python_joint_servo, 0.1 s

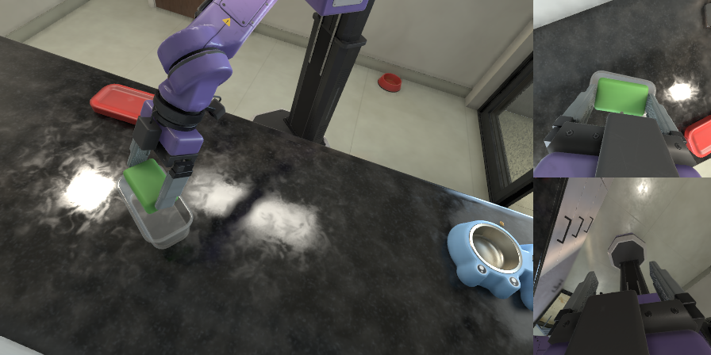R joints 135 18 82 101 98 108 -136, 359 16 1152, 0 0 -100, 0 -100 0, 94. L joints 113 18 -30 41 50 -56 -14, 702 548 977, 45 11 -88, 21 -98 -1, 88. Torso joints 732. Camera 705 856 1404, -35 -47 -81, -89 44 13
right.servo_j([2.356, 0.316, 1.425, 1.761, 1.715, 1.891, -2.365])
right.gripper.move(0.094)
left.servo_j([1.970, 0.309, -0.526, 0.713, 0.873, -0.984, -0.240])
left.gripper.move(0.088)
torso.move(0.732)

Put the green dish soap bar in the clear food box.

right.servo_j([2.356, 0.317, 1.426, 1.762, 1.716, 1.891, -2.364])
left.servo_j([1.945, 0.308, -0.512, 0.692, 0.874, -0.974, -0.245])
left.gripper.move(0.077)
